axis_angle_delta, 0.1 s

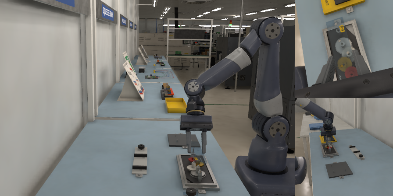R 357 167 89, -3 52 -85, 100 7 1, 39. Camera 454 1160 481, 8 -97 -21, -100 -8 2

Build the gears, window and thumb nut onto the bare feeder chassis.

position: -0.2 0.1 -0.7; rotation: 0.30 0.91 0.27 0.2; gripper: 0.0
